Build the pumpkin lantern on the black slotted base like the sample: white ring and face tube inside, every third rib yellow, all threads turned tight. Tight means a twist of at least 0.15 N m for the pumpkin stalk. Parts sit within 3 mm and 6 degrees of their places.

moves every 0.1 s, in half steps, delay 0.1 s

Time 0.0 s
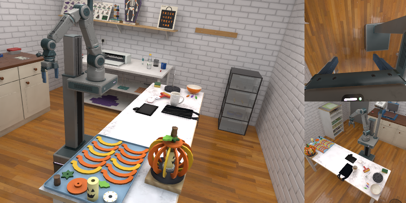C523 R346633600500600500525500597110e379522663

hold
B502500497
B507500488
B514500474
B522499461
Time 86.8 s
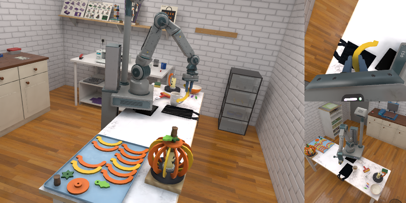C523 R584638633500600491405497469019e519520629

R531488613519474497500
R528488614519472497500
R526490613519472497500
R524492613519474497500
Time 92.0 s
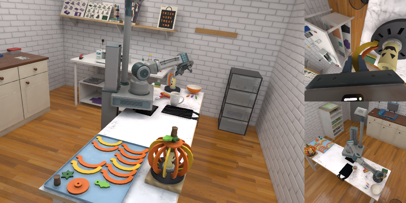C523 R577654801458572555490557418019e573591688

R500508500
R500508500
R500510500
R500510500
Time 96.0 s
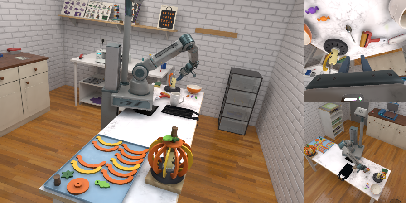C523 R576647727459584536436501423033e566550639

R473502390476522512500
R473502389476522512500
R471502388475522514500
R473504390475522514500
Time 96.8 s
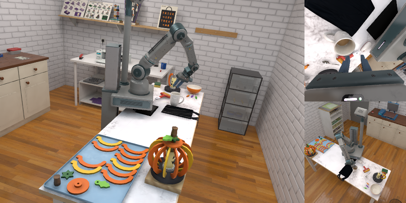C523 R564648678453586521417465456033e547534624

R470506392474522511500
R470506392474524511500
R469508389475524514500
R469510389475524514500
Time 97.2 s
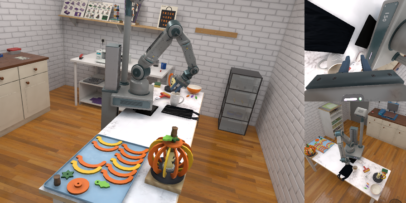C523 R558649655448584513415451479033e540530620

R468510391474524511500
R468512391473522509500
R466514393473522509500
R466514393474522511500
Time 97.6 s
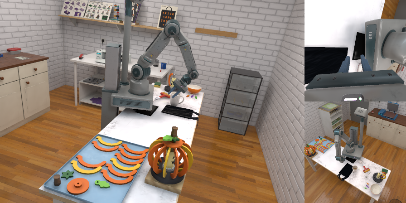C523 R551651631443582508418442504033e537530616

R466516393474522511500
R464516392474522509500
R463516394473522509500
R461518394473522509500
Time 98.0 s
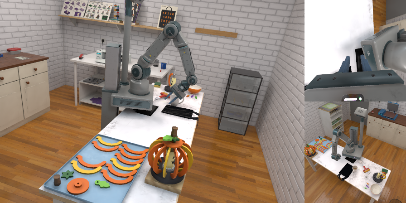C523 R543655608438578504426440529033e537532610

R461518394473522509500
R461518394473522509500
R461518394473522509500
R461520395473522509500
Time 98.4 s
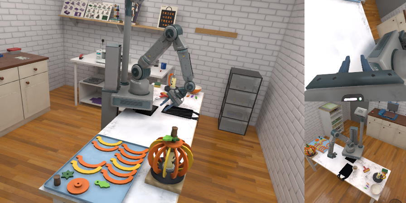C523 R534658585433574500437443553033e538536603

R461520395473522507500
R461518395473520507500
R459518395473520507500
R459520395473522507500
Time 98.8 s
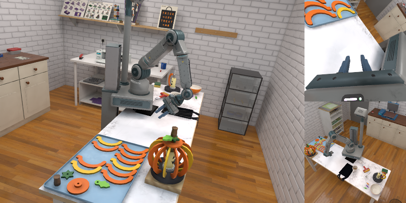C523 R526662563428570498451452573033e541542594

R459520395473522507500
R460520397473522507500
R460520397473522507500
R460524397473522507500
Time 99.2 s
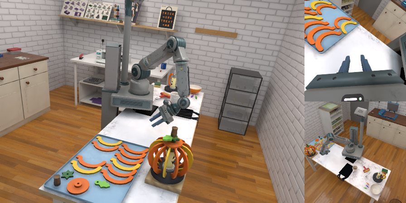C523 R517666541424565498468466588033e543552584

R460528399473520507500
R461530402473520507500
R461534402475522508500
R463538402476520506500
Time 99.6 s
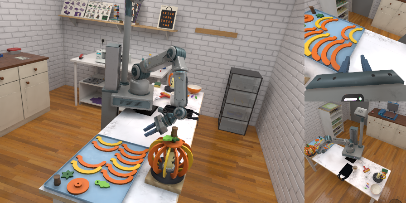C523 R508672519421561499485482597033e543566572

R468536416478518504500
R473532432482514503500
R485534456487508501500
R495534482494502500500
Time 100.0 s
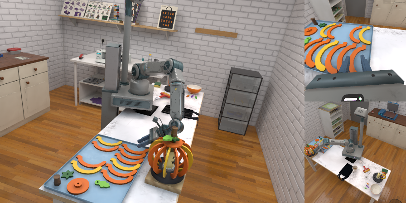C523 R500679501418558501500497600033e540583562

R499522496
R500510500
hold
hold
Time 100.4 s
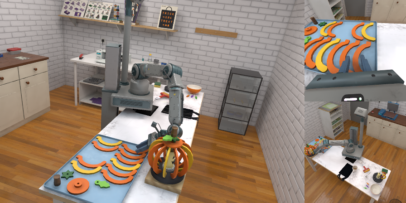C523 R499684499418557501501500600033e540588560

hold
hold
R498504499500502500500
R496508499
R496510499
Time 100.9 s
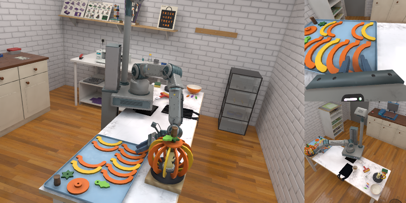C523 R499685499418558501502500600033e540588560

R496508499500502500500
R496508501
R496508499
R498510499
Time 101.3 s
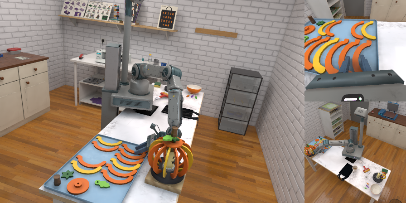C523 R498687499418558502503500600033e539590559

R500510500
R500510500
R500510500
R500500500
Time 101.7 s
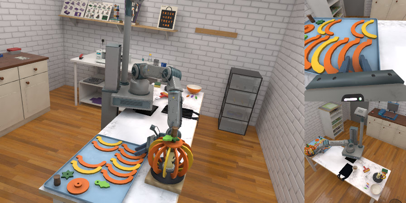C523 R498688498418557502503500600033e539592559

hold
hold
R499500502
hold
hold
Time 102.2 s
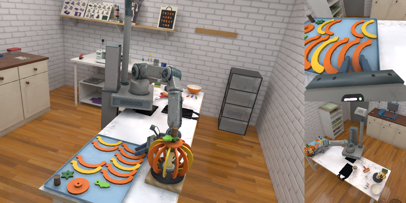C523 R498688498418558502503500600033e539592559

R500500500500500500467
hold
hold
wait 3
R499478502
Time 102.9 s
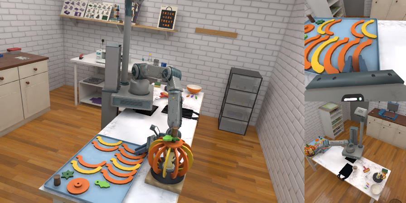C523 R498688498418558502503500600019e539592559

R502456507
R514450525
R526458547502498499500
R543462570507496498500
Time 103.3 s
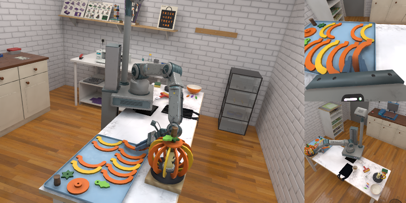C523 R499681501418558502503500600019e540585561

R552464587509492496500
R555468592512488495500
R556470595514486494500
R556472595517482490500
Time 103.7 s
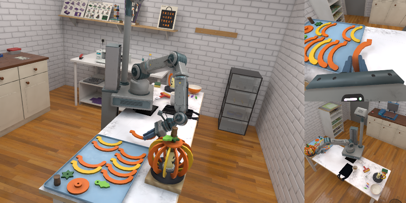C523 R509674518420560500496494600019e546570572

R556472595519480491500
R556474595522478489500
R558476595522478489500
R556476595522478489500
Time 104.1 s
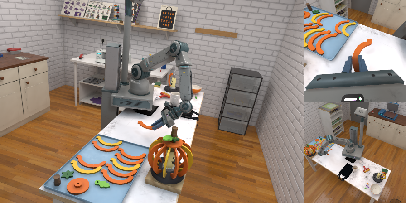C523 R521668538425565497480482596019e548555585

R556476595522478489500
R556476597522478489500
R555476599522478489500
R553476598522478489500
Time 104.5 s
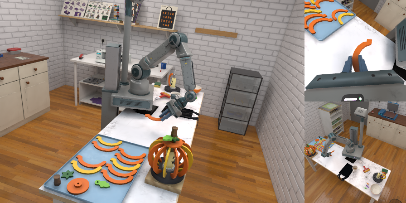C523 R533662559431572495462470587019e545544597

R551476598522480489500
R551476600522478489500
R550476601522478489500
R548476603522478489500
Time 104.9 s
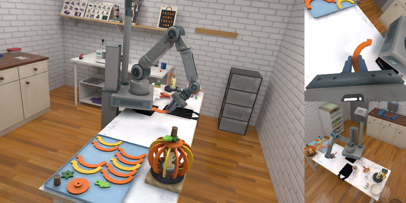C523 R544657581437578495445460574019e542536607

R546476602522478489500
R543478604520478489500
R541478605522478489500
R541476605522478489500
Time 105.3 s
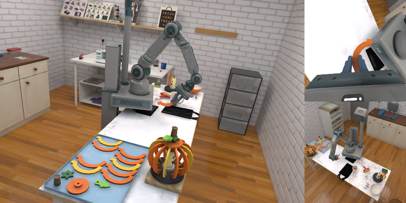C523 R554652603444583497431455557019e538530616

R541476605522478488500
R539478606522478488500
R536478608522478489500e493494517
R536478608522478489500
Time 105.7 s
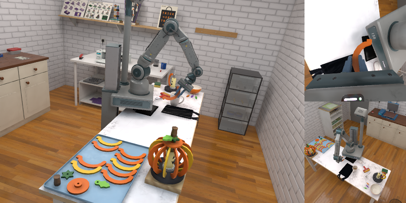C523 R562647626451587502419454537019e535527623

R536480610522478489500
R535480612522478489500
R533482611522478489500
R532482609522478489500
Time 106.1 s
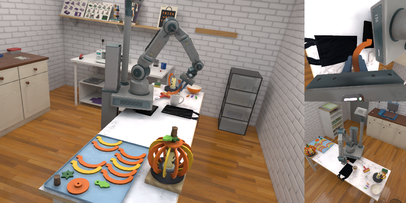C523 R570642650457590507411457515019e535527627

R531484611522478489500
R531486613522478489500
R529486612522478489500
R529488610522478488500
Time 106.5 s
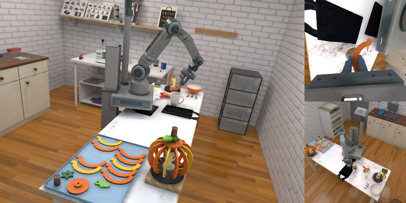C523 R576639675462591515407463493019e539528632

R529492612522478488500
R531496613522478489500
R531498613522478489500
R529500612520478489500
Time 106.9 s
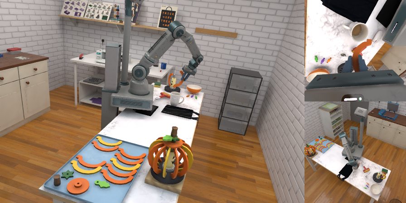C523 R582637699466591523408473472019e548533636

R529504612520478489500
R529508612522478488500
R531510613522478488500
R529512610522478489500
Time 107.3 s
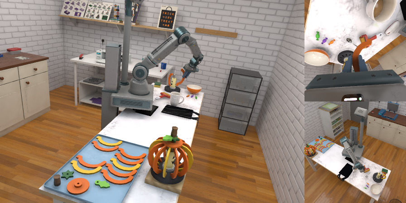C523 R588638724469589532413486453019e558542644

R529516610522478489500
R529518610522478488500
R527518611520478487500
R525520611520478489500
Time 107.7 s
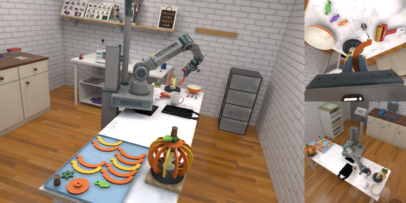C523 R594641748469586541422501438019e568555655

R523522610520478489500
R517524611520480489500
R506524612517484490500
R489528607513488491500
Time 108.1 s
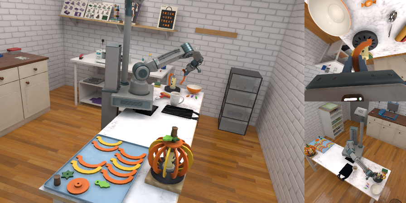C523 R598645772468582548434517427019e574572671

R472530600510490494500
R459530578507494496500
R456534554
R469536529502500499500
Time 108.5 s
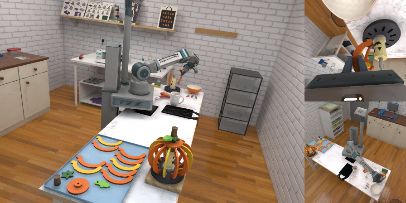C523 R592651794468580551440525424019e571584687

R485536515
R496524505
hold
hold
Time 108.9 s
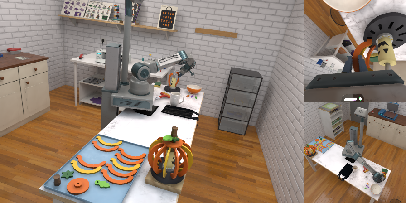C523 R588659798468579552441526424019e570588691

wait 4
R501500498
R501502498
R501504498
R501506498
